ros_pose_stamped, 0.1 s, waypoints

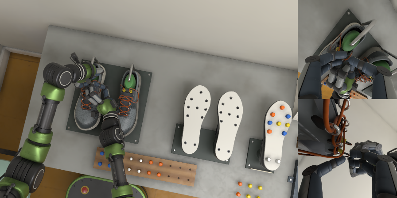R 681 82 142, 73 66 19, -49 32 81, 7, tips 0 -13 130, 12 13 130, -12 10 130. L 691 89 153, 0 0 -100, 61 -79 0, 8, tips 0 11 129, 12 -9 131, -12 -19 137. Base. Camera 490 -206 1452, 13 4 -99, 19 -98 -1
right_pose: {position: {x: 0.6807, y: 0.0815, z: 0.1425}, orientation: {x: 0.077, y: 0.632, z: 0.580, w: 0.508}}
right_gripper: {position: 0.0072}
right_thumb: {thumb_x: 0.0000, thumb_y: -0.0129, thumb_z: 0.1304}
right_index: {index_x: 0.0115, index_y: 0.0132, index_z: 0.1300}
right_middle: {middle_x: -0.0115, middle_y: 0.0095, middle_z: 0.1305}
left_pose: {position: {x: 0.6908, y: 0.0892, z: 0.1535}, orientation: {x: 0.946, y: 0.323, z: -0.002, w: 0.001}}
left_gripper: {position: 0.0079}
left_thumb: {thumb_x: 0.0000, thumb_y: 0.0108, thumb_z: 0.1293}
left_index: {index_x: 0.0115, index_y: -0.0093, index_z: 0.1310}
left_middle: {middle_x: -0.0115, middle_y: -0.0190, middle_z: 0.1372}
base: {forward: 0.0000, left: 0.0000, turn_left: 0.000}

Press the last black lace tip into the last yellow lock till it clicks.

right_pose: {position: {x: 0.6719, y: 0.0747, z: 0.1525}, orientation: {x: 0.055, y: 0.655, z: 0.551, w: 0.514}}
right_gripper: {position: 0.0076}
right_thumb: {thumb_x: 0.0000, thumb_y: -0.0119, thumb_z: 0.1303}
right_index: {index_x: 0.0115, index_y: 0.0159, index_z: 0.1324}
right_middle: {middle_x: -0.0115, middle_y: 0.0097, middle_z: 0.1305}
left_pose: {position: {x: 0.6791, y: 0.0970, z: 0.1835}, orientation: {x: 0.948, y: 0.318, z: 0.005, w: 0.000}}
left_gripper: {position: 0.0116}
left_thumb: {thumb_x: 0.0000, thumb_y: 0.0110, thumb_z: 0.1297}
left_index: {index_x: 0.0115, index_y: -0.0091, index_z: 0.1311}
left_middle: {middle_x: -0.0115, middle_y: -0.0235, middle_z: 0.1379}
base: {forward: 0.0004, left: 0.0000, turn_left: 0.000}
